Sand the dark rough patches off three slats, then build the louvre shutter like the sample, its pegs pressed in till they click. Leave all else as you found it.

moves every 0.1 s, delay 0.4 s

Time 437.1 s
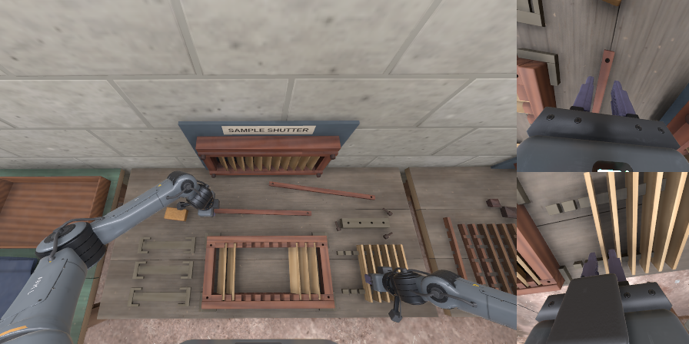C569 R601717231500600500600500499023e640583214 L448723298500600500502500600034e393622257 E500569

hold
R501500500
R500500500500500500477
R500500500
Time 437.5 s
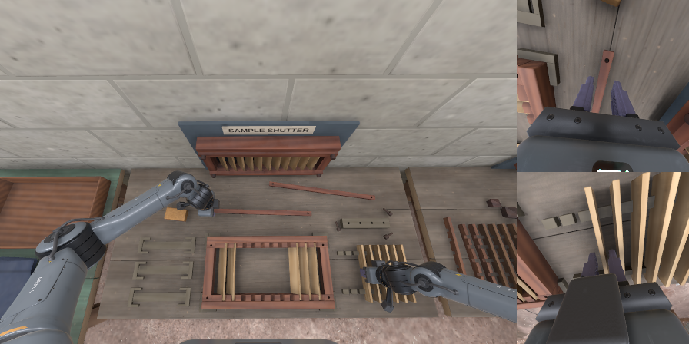C568 R601725235500600500600500499023e638590218 L448722298500600500502500600034e393622257 E500569

hold
hold
hold
hold
hold
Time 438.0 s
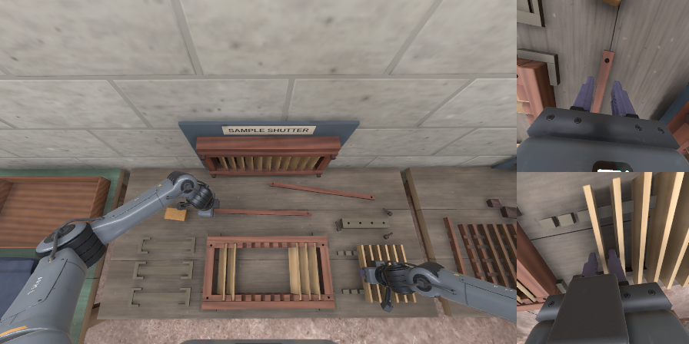C568 R601726234500600500600500499023e638590218 L448722298500600500502500600034e393622257 E500569

hold
R500488500
R497476500
R486471501500500503500
R471472501500500506500
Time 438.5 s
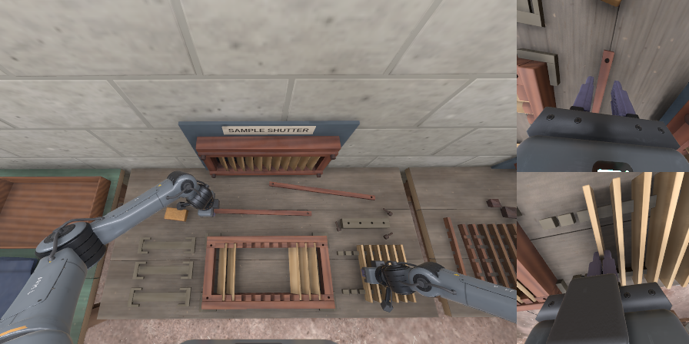C568 R601726234500600500600500499007e638590218 L448722298500600500502500600034e393622257 E500569

R459477501501500507500
R451483501501500508500
R448487501500500509500
R447489502500499510500
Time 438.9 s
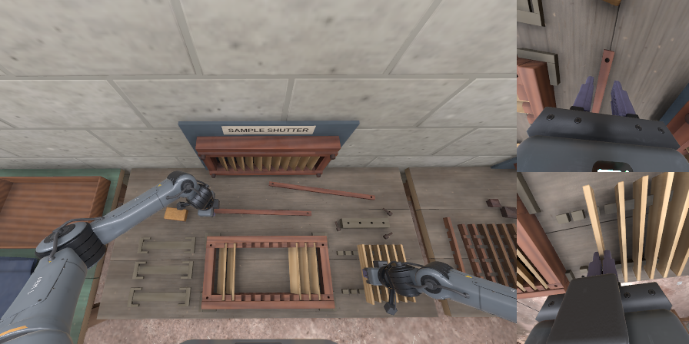C569 R598717234498600500600502499007e639584216 L448722298500600500502500600034e393622257 E500569

R447492502501499510500
R446495501501500510500e491521513
R446496501501500510500
R447497502501500509500
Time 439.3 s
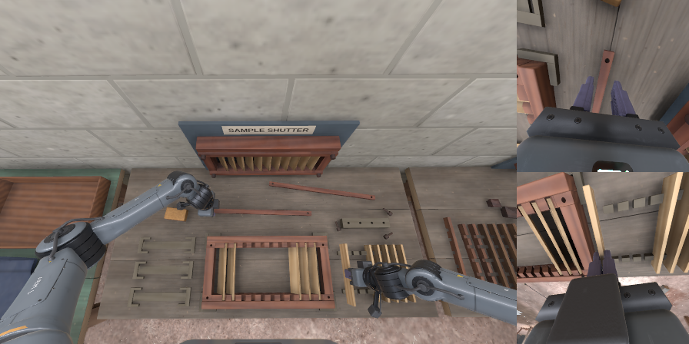C569 R578708235486599501599514499007e639585217 L448722298500600500502500600034e393622257 E500569

R447497500500500509500
R446497501500500510500
R447497502501500510500
R448498501501499510500e480527512
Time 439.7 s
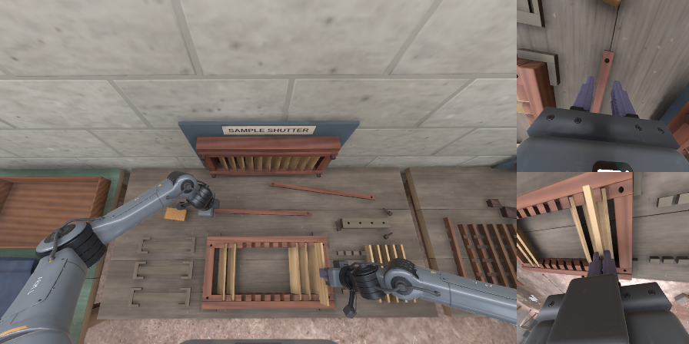C568 R554706236472596503596528500007e636594222 L448723298500600500502500600034e393622257 E500569

R447499500501499510500e477528513
R447501501501500510500e474529510
R447505501500500509500
R448507501500500509500
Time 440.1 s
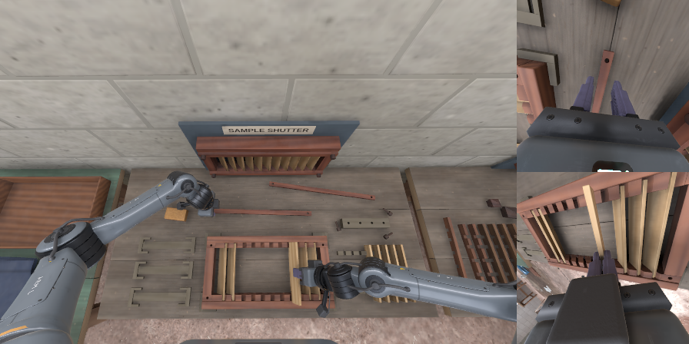C568 R527705237456590503590544501007e628607227 L448723298500600500502500600034e393622257 E500569

R451510502501500509500
R458514500501500508500
R474516500501500505500e479516502
R490517500e488508502
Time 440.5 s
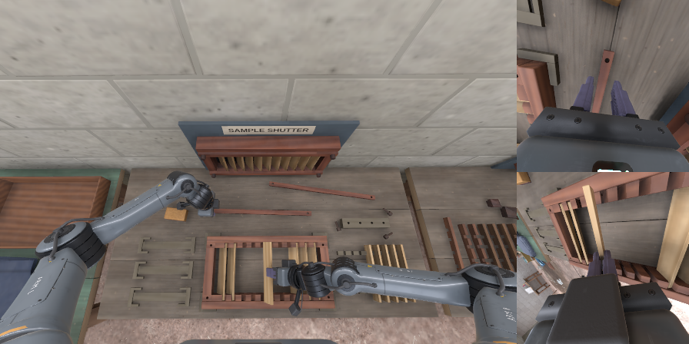C569 R503706238444583504583556502007e617620232 L448722298500600500502500600034e393622257 E500569

R499511498500500501500
R500505495
R500505496498500500500
R499506500496500500500
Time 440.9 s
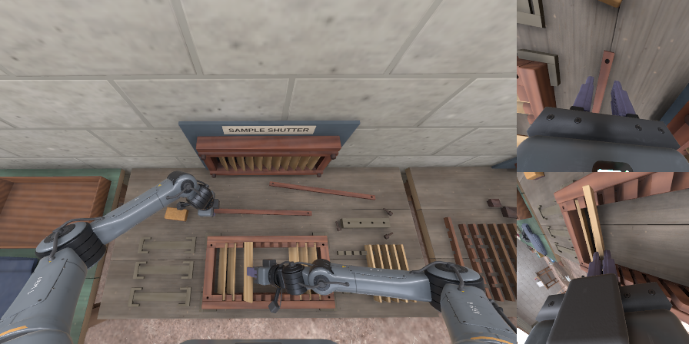C569 R487712238436577505577564503007e605630233 L448722298500600500502500600034e394622257 E500569

R496510501496500500500
R491513501498500499500
R488514501
R488515501
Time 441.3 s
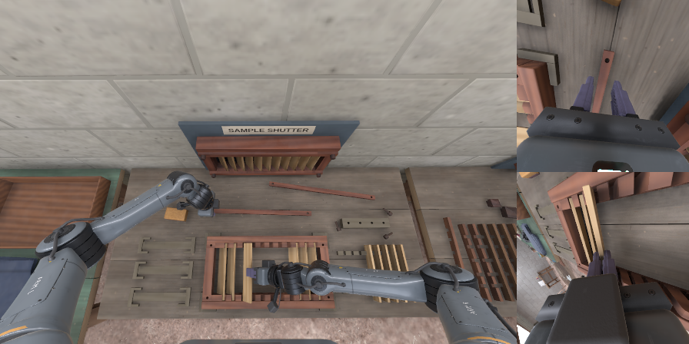C569 R487716237435576503576565501007e603632232 L448722298500600500502500600034e393622257 E500569

R489514500
R490512500
R494507500
hold
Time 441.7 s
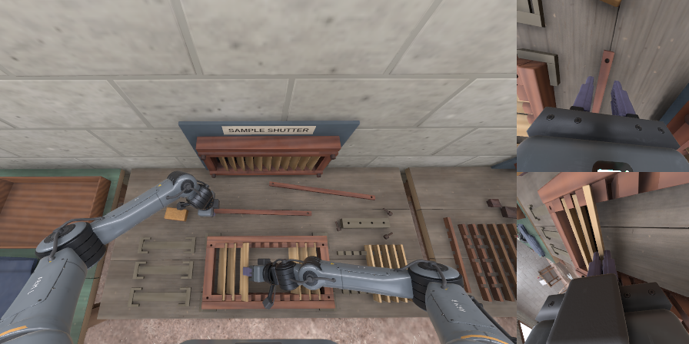C569 R483721238436577501577564499007e598635234 L448722298500600500502500600034e393622257 E500569

hold
hold
hold
R500500500500500500510
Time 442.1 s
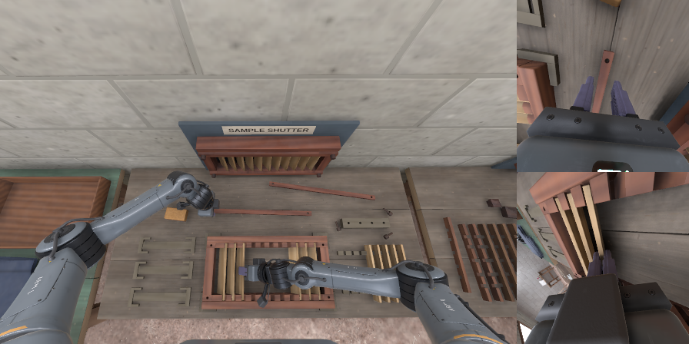C569 R479726238436577501577564499007e592638233 L448722298500600500502500600034e393622257 E500569

R500500500500500500509
hold
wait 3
R505496500
R513487500
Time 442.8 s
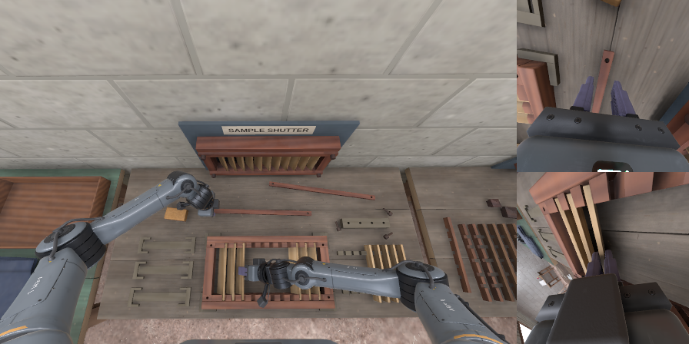C568 R479726238436577501577564499016e592638233 L448723298500600500502500600034e393622257 E500569

R526482500500500498504e525485503
R539484498500500495500e532479502
R548488497500500493507e535477498
R552491496500500492500e535475495
